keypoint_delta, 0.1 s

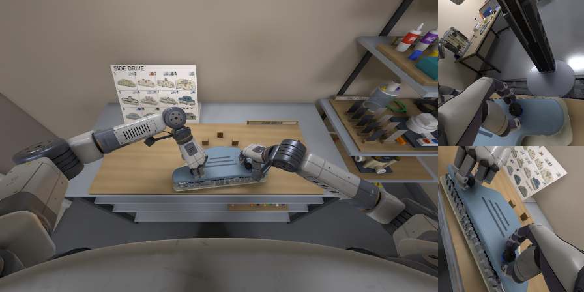R 118 569 308, 1 100 0, -61 0 79, 35, tips 15 22 124, 24 72 126, 6 72 125, -10 40 61, -22 40 56. L -97 567 288, 0 100 0, -61 0 80, 35, tips 16 -22 125, 24 -72 125, 7 -72 125, -10 -41 61, -22 -40 55. Base. Head 0 54. Camera 674, 0 81 58, 100 0 0

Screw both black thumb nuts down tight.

R501499501512500522488500479t500500500i500501500m500500500r500501503l500499503 L499500500488499478513499522t500500500i500500500m500500500r500501503l501501504 B500500500 E499500
